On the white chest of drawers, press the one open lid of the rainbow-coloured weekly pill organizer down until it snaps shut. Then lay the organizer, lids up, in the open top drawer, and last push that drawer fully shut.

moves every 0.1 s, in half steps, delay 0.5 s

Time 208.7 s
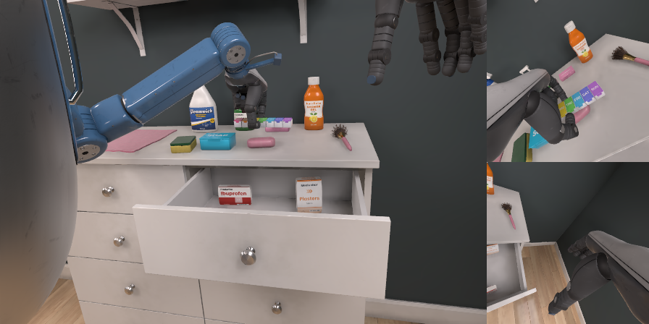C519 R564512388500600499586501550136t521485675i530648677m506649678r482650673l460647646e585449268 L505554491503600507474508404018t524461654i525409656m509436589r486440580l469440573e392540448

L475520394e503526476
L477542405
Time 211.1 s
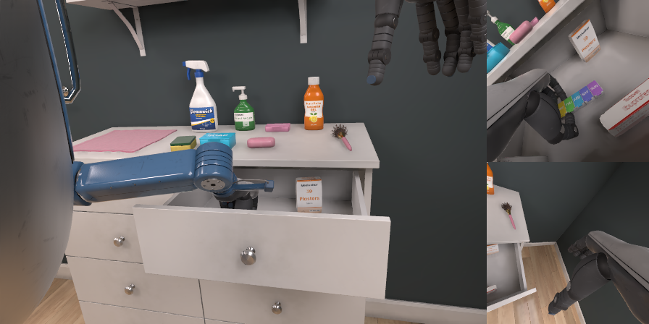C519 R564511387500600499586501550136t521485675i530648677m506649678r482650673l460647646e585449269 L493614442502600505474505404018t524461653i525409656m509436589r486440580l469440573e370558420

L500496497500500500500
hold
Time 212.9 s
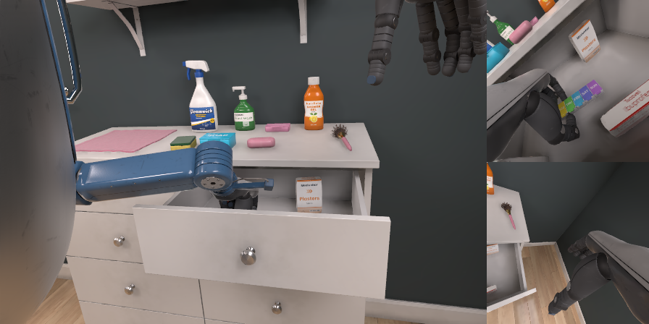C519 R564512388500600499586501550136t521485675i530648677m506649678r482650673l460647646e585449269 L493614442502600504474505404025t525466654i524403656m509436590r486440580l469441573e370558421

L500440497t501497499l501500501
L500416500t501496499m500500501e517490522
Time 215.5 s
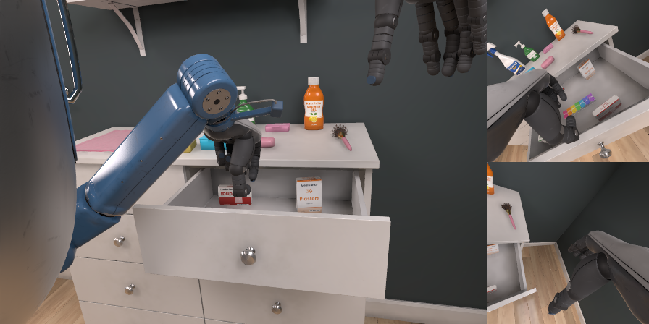C519 R564512387500600499586501550136t521485675i530648677m506649678r482650673l460647646e585449269 L497571414502600505475505403028t523468655i523399656m509438605r486443594l470444584e398581380

L506532398e485494430
L502564428499500501500e462496472
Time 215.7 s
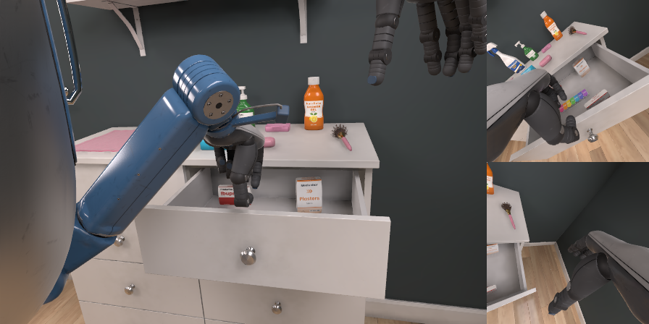C519 R565511387500600499586501550136t521485675i530648677m506649678r482650673l460647646e585449269 L498571403502600506475506403028t523468655i523399656m509438605r486443594l470444584e400583367

L501594465e444494497
L499610490e436492501
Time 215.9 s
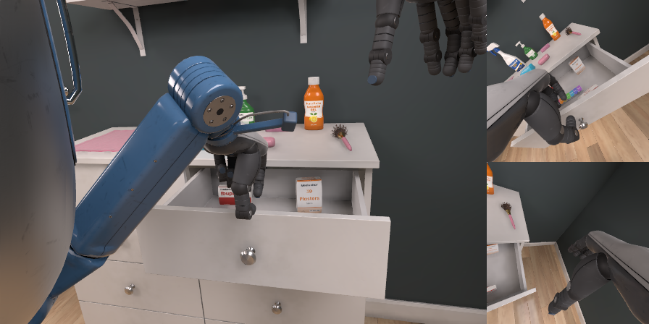C519 R565512387500600499586501550136t521485675i530648677m506649678r482650673l460647646e585449269 L498572391502600506475506403028t523468655i523399656m509438605r486443594l470444584e401583355

L497606503e443492505
L499582517e462496515
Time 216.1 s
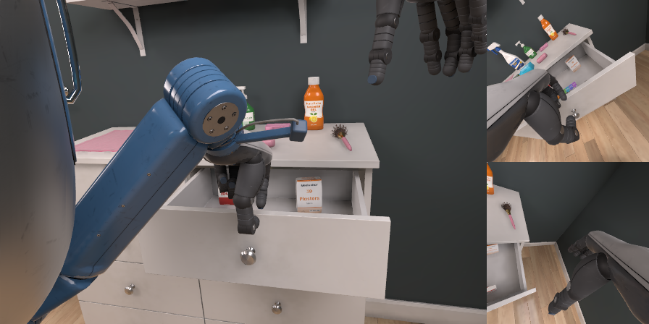C519 R565511387500600499586501550136t521485675i530648677m506649678r482650673l460647646e585449269 L499574379501600506475506403028t523468655i523399656m509438605r486443594l470444584e399582347

L503554527e482500522
L506526537
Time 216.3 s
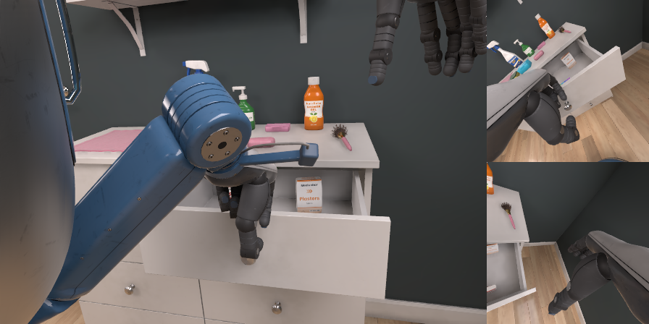C519 R565511387500600499586501550136t521485675i530648677m506649678r482650673l460647646e585449269 L500581373501600507475507403028t523468655i523399656m509438605r486443594l470444584e393582346

L509506543
L511498554
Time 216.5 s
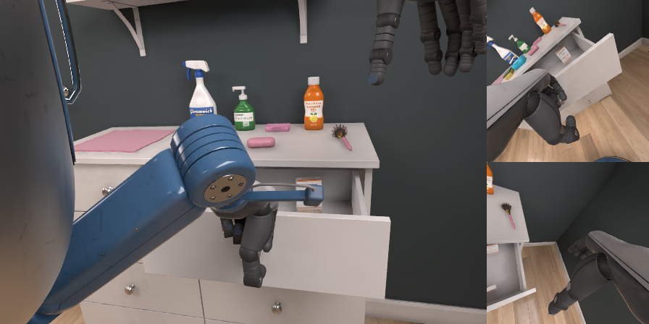C519 R565511387500600499586501550136t521485675i530648677m506649678r482650673l460647646e585449269 L500590372500600506475506403028t523468655i523399656m509438605r486443594l470444584e390581346

L515498570
L517498579
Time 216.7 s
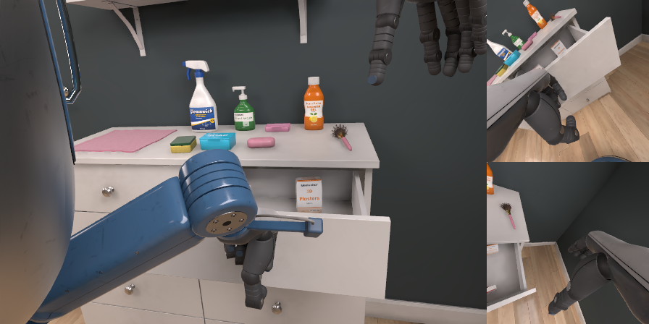C519 R565512387500600499586501550136t521485675i530648677m506649678r482650673l460647646e585449269 L500601374500600505475505403028t523468655i523399656m509438605r486443594l470444584e385581349

L518496583i499497501e527504548
L517496582i499497501e527502551
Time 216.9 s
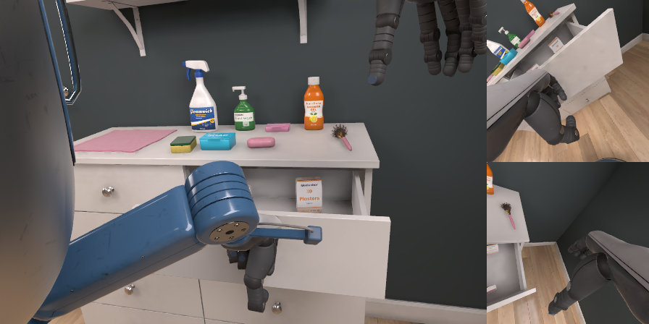C519 R565512387500600499586501550136t521485675i530648677m506649678r482650673l460647646e585449269 L501603378501600505475505403027t523468655i523401656m509438605r486443594l470444584e385581351

L517496582i499497500e527502548
L517496582i500497500e527500545
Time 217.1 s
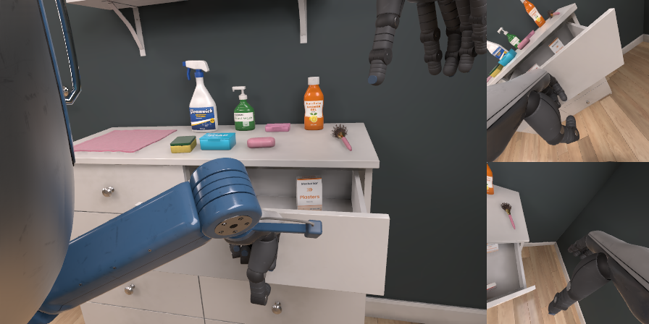C519 R565511387500600499586500550136t521485675i530648677m506649678r482650673l460647646e585449269 L503603384501600506475506403027t523468655i524401656m509438605r486443594l470444584e387582354

L517496582e523496571
L518496583e521492592
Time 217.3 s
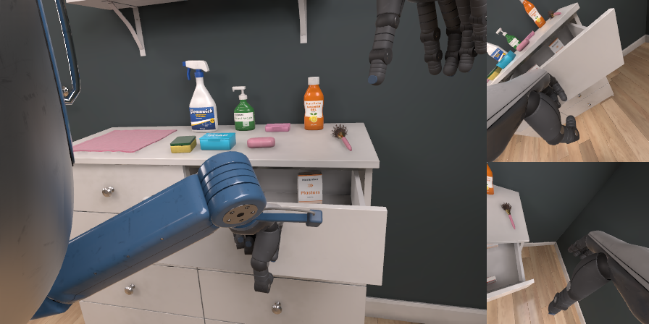C519 R565511387500600499586501550136t521485675i530648677m506649678r482650673l460647646e585449269 L505604392501600506475506403027t523468655i524401656m509438605r486443594l470444584e389582359

L518494583i499497500e521490580
L518494583e526494544
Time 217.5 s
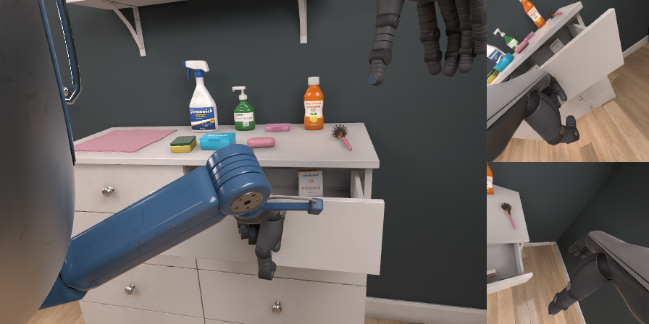C519 R565512387500600499586501550136t521485675i530648677m506649678r482650673l460647646e585449269 L506603398501600505475505403027t523468655i523400657m509438605r486443594l470444584e391582361

L517494582i499497500e530498524
L517494579
